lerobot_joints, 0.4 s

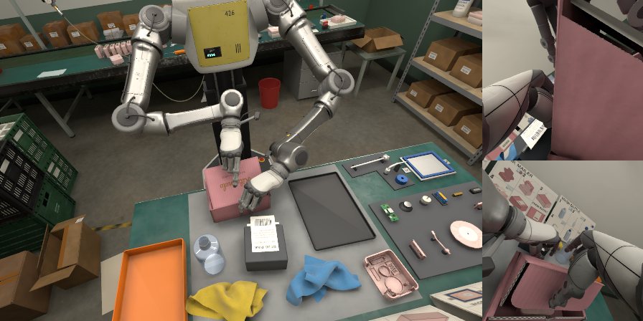R joints 54 32 -81 118 3 -106 104, 596 -54 153, 30 -8 -95, 92 -25 31, 73, tips 9 -9 132, 16 112 134, 7 48 81, -11 43 71. L joints 47 32 -71 85 33 -4 24, 694 -50 86, 29 -49 -82, -41 71 -57, 8, tips 16 -34 135, 16 -68 136, 7 -47 80, -11 -43 71. Torso joints 788. Base. Camera 1095 -90 733, -69 7 -72, 20 98 -9
{"right_j1.pos": 53.8, "right_j2.pos": 31.5, "right_j3.pos": -80.6, "right_j4.pos": 117.8, "right_j5.pos": 3.3, "right_j6.pos": -105.8, "right_j7.pos": 104.4, "right_grip.pos": 70, "right_thumb_x.pos": 8.9, "right_thumb_y.pos": -9.2, "right_thumb_z.pos": 132.5, "right_index_x.pos": 16.1, "right_index_y.pos": 111.9, "right_index_z.pos": 134.1, "right_middle_x.pos": 7.3, "right_middle_y.pos": 47.6, "right_middle_z.pos": 80.7, "right_ring_x.pos": -10.7, "right_ring_y.pos": 43.2, "right_ring_z.pos": 71.1, "left_j1.pos": 47.3, "left_j2.pos": 32.1, "left_j3.pos": -70.9, "left_j4.pos": 84.8, "left_j5.pos": 33.0, "left_j6.pos": -4.0, "left_j7.pos": 24.0, "left_grip.pos": 7, "left_thumb_x.pos": 15.7, "left_thumb_y.pos": -33.6, "left_thumb_z.pos": 134.6, "left_index_x.pos": 16.4, "left_index_y.pos": -68.2, "left_index_z.pos": 135.5, "left_middle_x.pos": 6.7, "left_middle_y.pos": -46.7, "left_middle_z.pos": 80.0, "left_ring_x.pos": -10.7, "left_ring_y.pos": -43.5, "left_ring_z.pos": 71.1, "t1.pos": 787.5, "forward.pos": 0.0, "left.pos": 0.0, "turn_left.pos": 0.0}

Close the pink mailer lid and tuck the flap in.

{"right_j1.pos": 55.0, "right_j2.pos": 31.1, "right_j3.pos": -80.4, "right_j4.pos": 117.4, "right_j5.pos": 2.0, "right_j6.pos": -107.1, "right_j7.pos": 104.0, "right_grip.pos": 67, "right_thumb_x.pos": 9.7, "right_thumb_y.pos": -5.9, "right_thumb_z.pos": 133.1, "right_index_x.pos": 16.2, "right_index_y.pos": 112.2, "right_index_z.pos": 134.5, "right_middle_x.pos": 7.3, "right_middle_y.pos": 47.6, "right_middle_z.pos": 80.7, "right_ring_x.pos": -10.8, "right_ring_y.pos": 43.4, "right_ring_z.pos": 70.6, "left_j1.pos": 46.9, "left_j2.pos": 31.9, "left_j3.pos": -70.4, "left_j4.pos": 84.9, "left_j5.pos": 32.6, "left_j6.pos": -4.3, "left_j7.pos": 23.9, "left_grip.pos": 8, "left_thumb_x.pos": 15.6, "left_thumb_y.pos": -33.2, "left_thumb_z.pos": 133.9, "left_index_x.pos": 16.1, "left_index_y.pos": -68.0, "left_index_z.pos": 135.5, "left_middle_x.pos": 7.0, "left_middle_y.pos": -46.9, "left_middle_z.pos": 79.6, "left_ring_x.pos": -10.7, "left_ring_y.pos": -43.3, "left_ring_z.pos": 70.5, "t1.pos": 787.4, "forward.pos": -0.1, "left.pos": 0.0, "turn_left.pos": 0.0}
